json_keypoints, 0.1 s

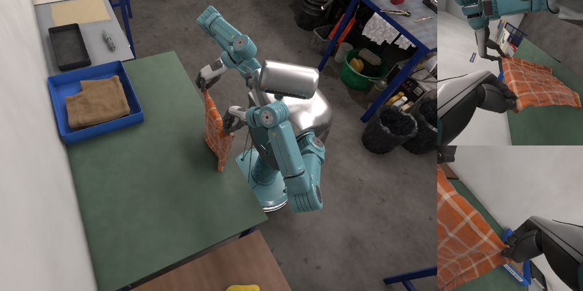R 434 -115 1164, 22 -17 -96, 97 0 22, 0, tips 15 36 125, 21 50 125, 5 47 125. L 433 102 1165, 38 0 -93, -16 99 -6, 0, tips 15 -44 124, 23 -52 126, 6 -45 123. Base. Camera 774 582 1977, -29 -45 -84, -90 43 8
{"right": {"points": [407.3, -95.2, 1279.8, 424.2, -115.1, 1162.2, 443.7, -115.0, 1166.7], "thumb": [14.9, 36.5, 124.8], "index": [21.3, 49.5, 125.4], "middle": [4.7, 46.6, 125.0]}, "left": {"points": [387.8, 101.6, 1275.7, 431.7, 111.6, 1164.0, 434.8, 91.9, 1165.3], "thumb": [14.8, -43.8, 124.3], "index": [22.8, -51.7, 126.1], "middle": [5.9, -44.7, 123.0]}, "base": [0.0, 0.0, 0.000]}

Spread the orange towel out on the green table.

{"right": {"points": [423.3, -97.0, 1257.1, 441.8, -115.3, 1139.5, 461.3, -115.3, 1144.3], "thumb": [19.0, 70.4, 108.3], "index": [18.7, 27.4, 113.7], "middle": [5.1, 36.0, 118.9]}, "left": {"points": [404.5, 102.7, 1252.8, 449.2, 112.7, 1141.4, 452.5, 92.5, 1142.8], "thumb": [19.5, -75.6, 107.0], "index": [18.6, -27.5, 113.3], "middle": [5.0, -37.7, 118.8]}, "base": [0.1, 0.0, 0.000]}
